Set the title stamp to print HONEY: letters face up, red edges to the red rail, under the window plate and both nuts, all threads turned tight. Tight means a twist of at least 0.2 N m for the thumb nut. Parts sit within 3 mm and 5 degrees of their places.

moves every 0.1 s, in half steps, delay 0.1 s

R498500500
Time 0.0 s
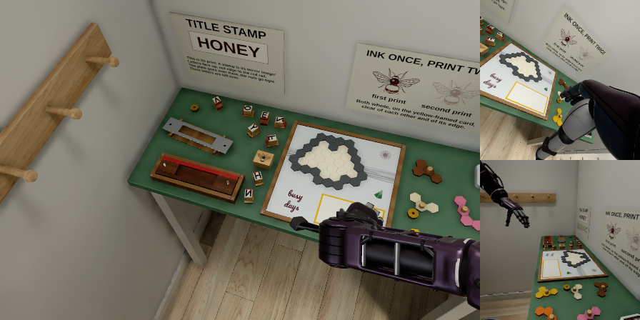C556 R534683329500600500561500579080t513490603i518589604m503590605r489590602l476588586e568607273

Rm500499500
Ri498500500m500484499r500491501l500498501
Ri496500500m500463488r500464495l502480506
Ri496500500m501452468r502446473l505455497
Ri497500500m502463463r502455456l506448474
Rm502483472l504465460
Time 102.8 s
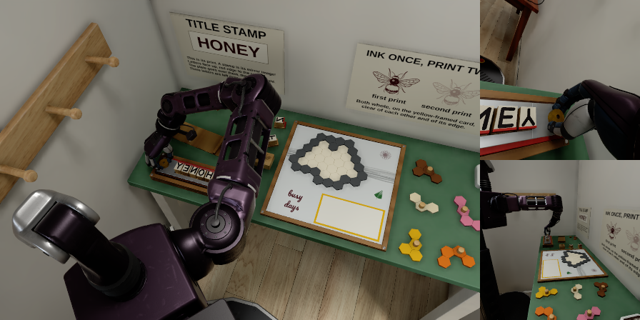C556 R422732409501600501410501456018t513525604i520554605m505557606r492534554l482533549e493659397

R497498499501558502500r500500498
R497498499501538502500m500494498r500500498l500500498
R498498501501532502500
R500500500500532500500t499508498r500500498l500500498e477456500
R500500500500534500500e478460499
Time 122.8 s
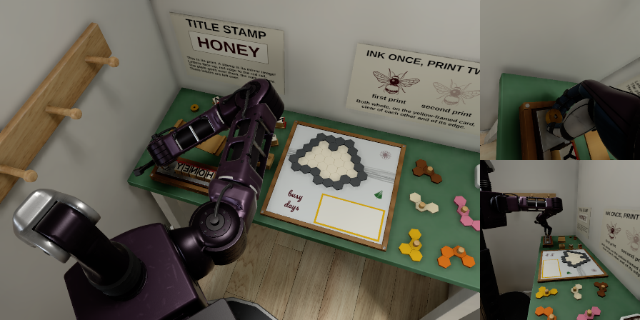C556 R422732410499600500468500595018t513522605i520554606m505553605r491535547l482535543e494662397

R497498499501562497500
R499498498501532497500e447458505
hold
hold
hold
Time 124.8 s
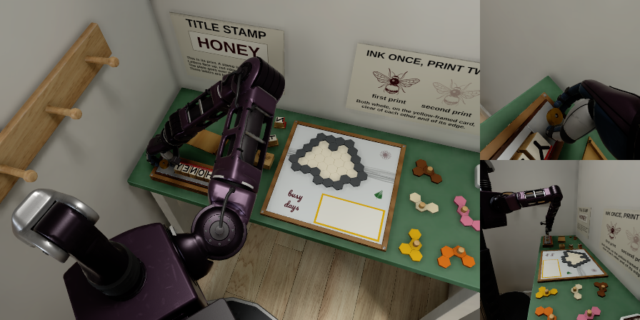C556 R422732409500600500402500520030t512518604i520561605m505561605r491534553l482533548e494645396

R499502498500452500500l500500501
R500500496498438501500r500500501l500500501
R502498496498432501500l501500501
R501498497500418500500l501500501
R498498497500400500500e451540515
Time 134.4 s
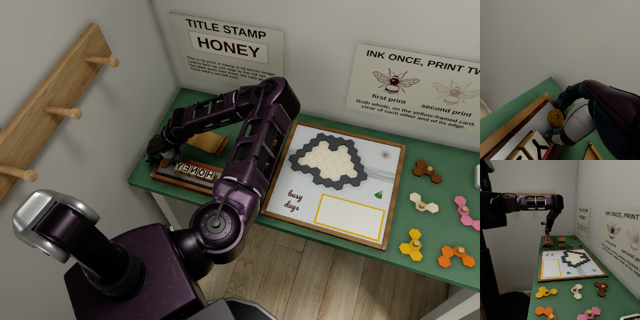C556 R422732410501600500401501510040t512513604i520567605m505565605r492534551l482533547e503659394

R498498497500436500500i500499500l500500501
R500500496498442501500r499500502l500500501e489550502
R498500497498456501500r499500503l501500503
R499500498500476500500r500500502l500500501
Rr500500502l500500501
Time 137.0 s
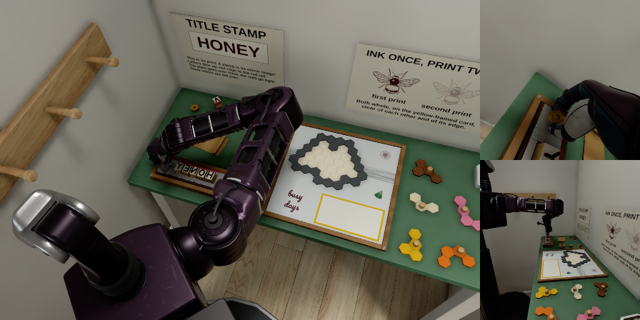C556 R422732409500600500416500555017t511524604i521552605m505556605r492534551l482534546e505665393

R499498503500532500500t505514496i498494498m499490496r500500498l500500498
Rt506516495i498493498m499488495r500500498
R501498502i498494498r500501498l500501498
Rm500489496
hold
Rt504510498i499496499m500493498
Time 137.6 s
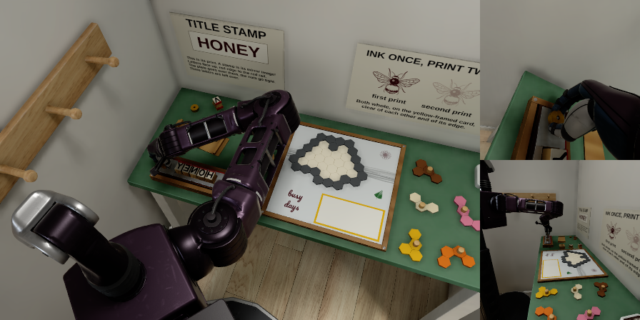C556 R421732409500600500427500569017t510524604i520552605m505556605r492534548l482534543e503668393

R501500502498502501500t501502500i500499500m499499500l500499500
Rt500498500i500502500m499502500r500499501l500499501
R503498501498500501500t500497500i500504500m499504500
R502490499t501493500i500510500m500508500l500500501
R500470500t502487500i500516500m500510500r500500503l501499502
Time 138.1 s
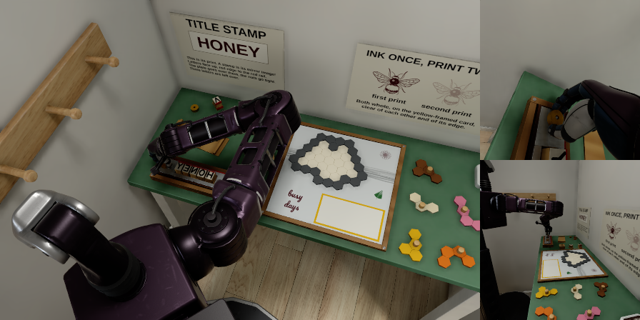C556 R422732409499600499428500569023t510521604i521555605m505559606r492533549l482534544e504668393

R499454498t502490500i499515499r500500503l501499504
R496450498i499507500r500499503
R502460511r500501503
R512474540500496500500i500498501r500501503l500500502
R523486575500492500500e518476494
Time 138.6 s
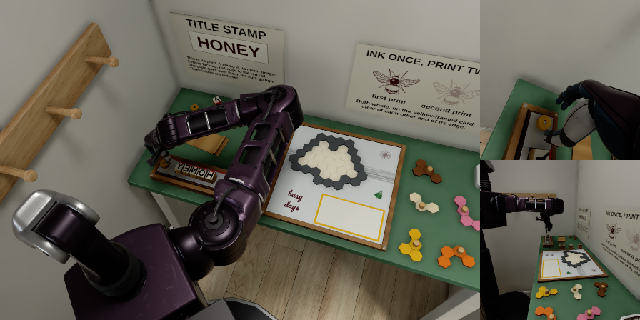C556 R422722411499600499427500569045t512510604i520569605m505568606r492533553l482533548e505664393

R534496608500488500500i500499500
R540498630502486499500r500500501l500500501
R543498640502486499500
R546498640502486499500
R546498640503484498500
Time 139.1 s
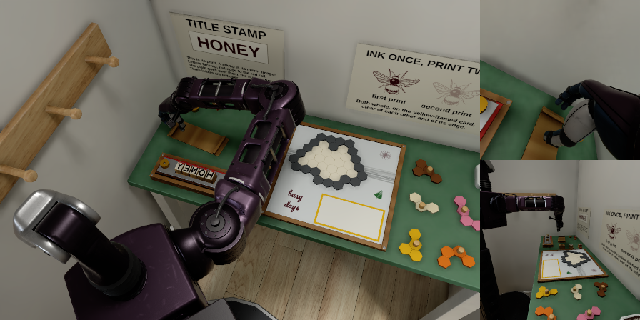C556 R431721439500600498421501561045t512510604i520568605m505568606r492534555l482533550e506660393

R542506633504484500500
R534530612504488500500
R524552581502492499500
R514560540
R503550510502498499500
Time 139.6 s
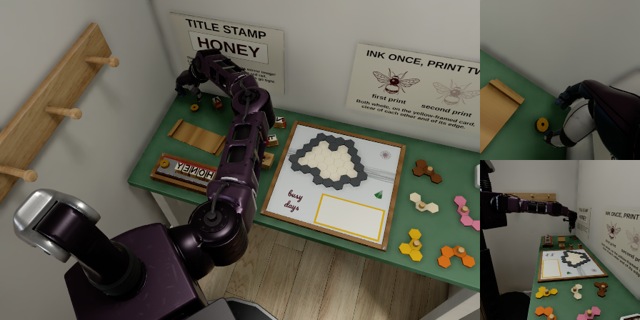C556 R440726466500600500415500553045t512510604i520568605m505568606r492534555l482533550e491669398

R500528496
R500510496
hold
hold
R497514495t500504501i500496500m500496500
R496528493t500506501i500495500m500494500
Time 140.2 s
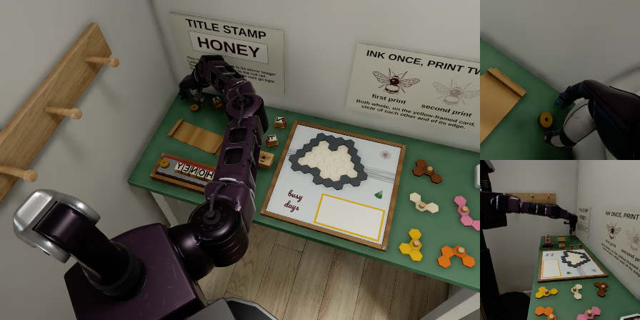C556 R440733468500600500415500553045t512510604i520568605m505568606r492534555l482533550e487673398

R496536493i500495500
R497530495t500505500i500495500m500494500
R500520496t500505500i500495500m500494500
Rt500505500i500495500m500494500
Rt500505500i500495500m500494500
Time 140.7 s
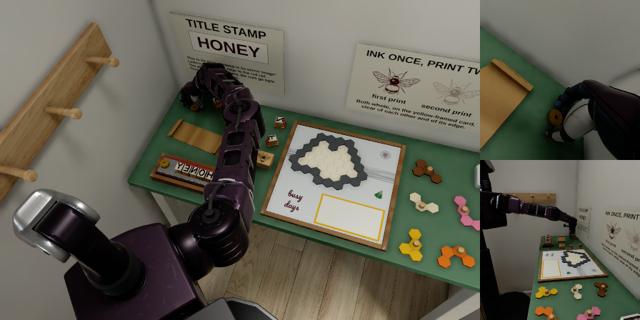C556 R440740467500600500415500552030t512517605i520561605m505560606r492534555l482533550e485678397

Rt500506500i500495500m501494500
Rt500506500i500495500m501494500
Rt500501499i500495500m500499499
Rt500501499
Rt501508498i500498499m499496498
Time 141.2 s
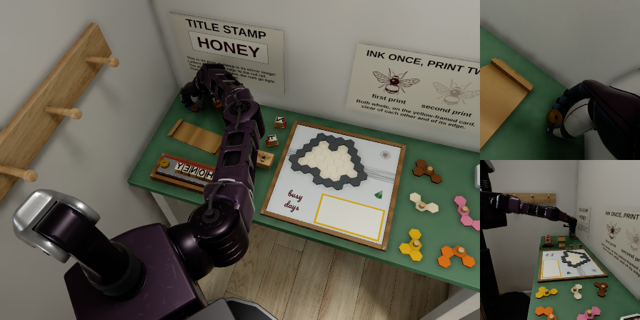C556 R440740467500600500415500553020t512521605i520554606m506554606r492534555l482533550e484678397

Rt501510498m500495499r500500498l500500498
Rm500496499
Rt500508498r500500497
R499486498i499497499m500495498l501501498
R499466498r499500498
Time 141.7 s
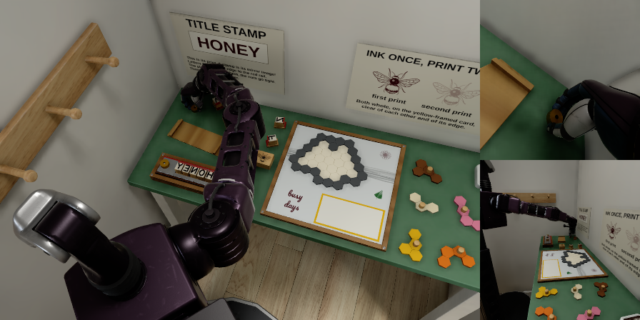C556 R440740467500600500415500552019t513522605i520554605m505554606r492534553l482533548e485678397

R499442498e517462506
R500422496500498500500m500495499r500501498l500501499
R496420481500486500500
R492432458500464500500
R486454434500442500500
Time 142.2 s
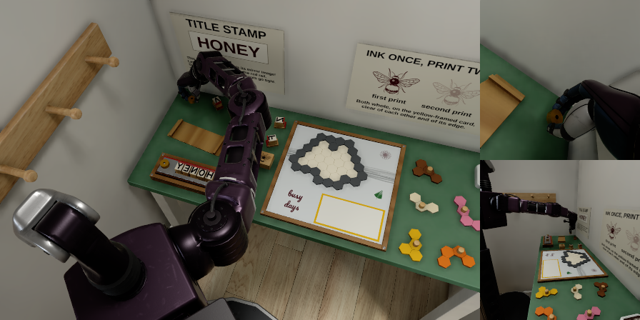C556 R440727466500600500413500550019t513522605i520554605m505554606r492535551l482534546e489670398

R483474417498426501500t500509499m500495498l500500499
R482490406498418501500t500509498
R480496403498412501500t500510498i500496499m500494497r499500499e505500497
R481496405500412500500r499501498l500500499
R480496403499412498500
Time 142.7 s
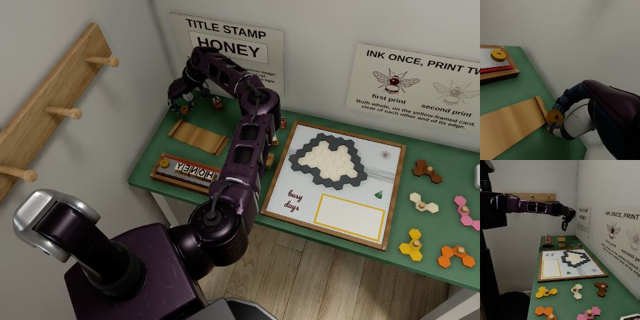C556 R436721448500600501400500494019t513522605i520554605m506554606r492535550l482534545e495668396

R480496403497414499500m499494498e486494504
R480496403497414499500e479476508
R480496403498412501500e475460508
R480496403498412501500e468454509
R480496403498412501500
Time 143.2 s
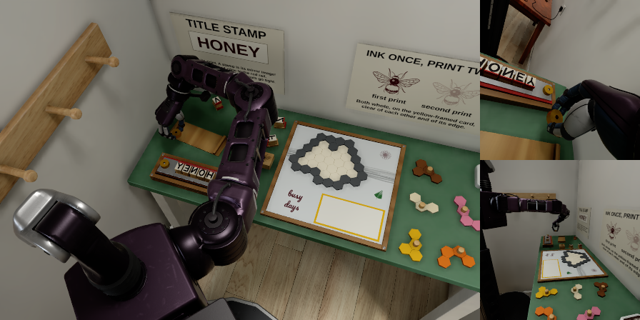C556 R432720427500600501424501435018t513522605i520554605m505554606r491536548l482534544e492664398

R480496403499414498500
R482496406499416498500e443440506
R483496412499422498500e441438502
R485498428497436499500e446452499
R489498446498454501500e462474499
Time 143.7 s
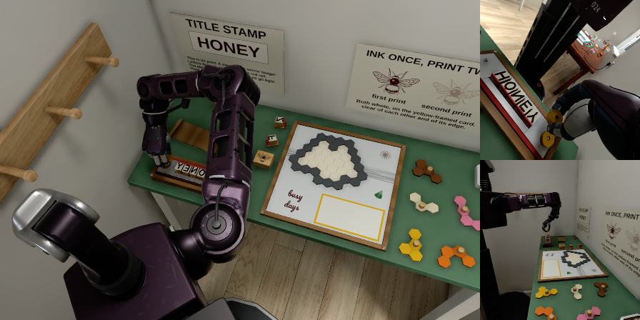C556 R427720403500600501492501400018t513522605i520554605m505554606r491536548l482534544e481652399

R495498468498472501500e478486499
Rt500507498i499498499m500495498
Rr500500501
Rl500500501
Rr500499501
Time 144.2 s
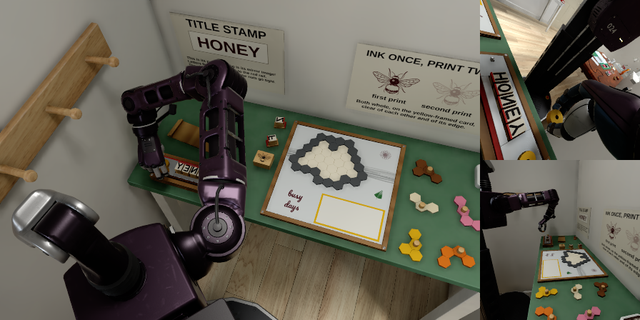C556 R426719396500600500515500401019t513522605i520554605m505554606r491536548l482534544e475648399

B499499499
B494494491
B483484476
B471473460
B464466450
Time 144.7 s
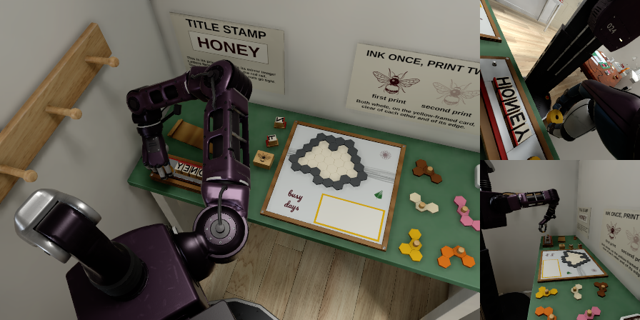C556 R432720396501600499511499401019t513522605i520554605m505554606r491535550l481534545e483648397

B461464446
B464466449
R492500499 B472473460
B483484476
hold
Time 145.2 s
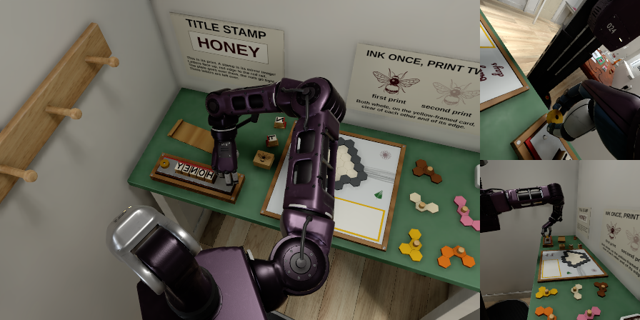C556 R474719387499600500495500400019t513522605i520554605m505554606r491535550l481534545e524648380

hold
hold
hold
hold
hold
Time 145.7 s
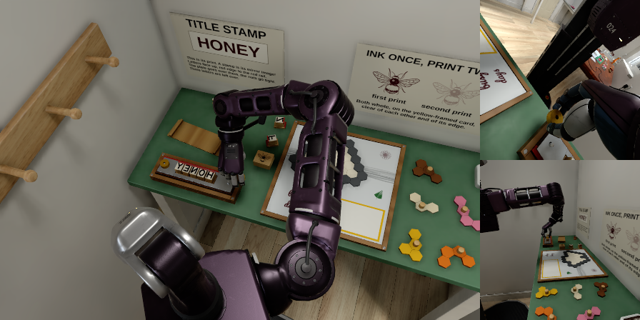C556 R478720386500600500492500400019t513522605i520554605m505554606r491535550l481534545e527648378

hold
Rt499508499
hold
hold
hold
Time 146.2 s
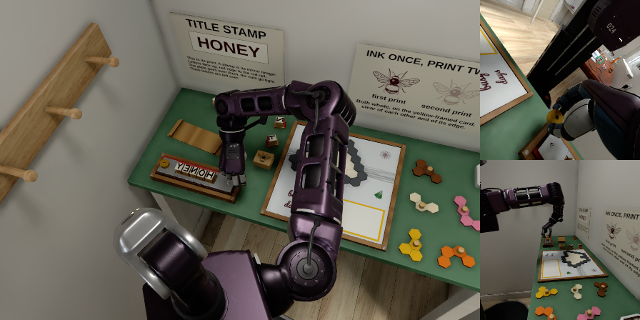C556 R479719386500600500492500400019t512522605i520554605m505554606r491535550l481534545e527648378

R486502502
R471504510
R453512520e446510512
R446520524e436508511
R457526516e446514510
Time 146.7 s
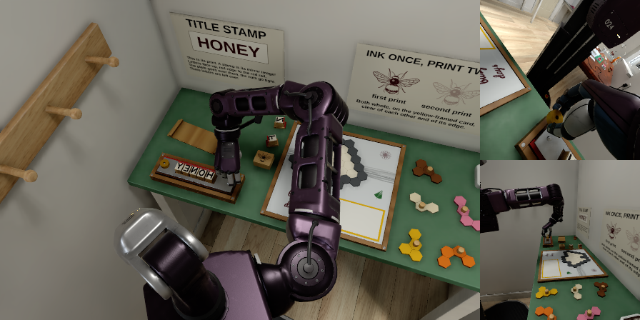C556 R474721388500600499492499400019t512522605i520554605m505554606r491535550l481534545e522649379

R476526506t500509498l501500500e472516505
R494518500i499497500
R499508499
Rl500500499
Rt500508498i500498499
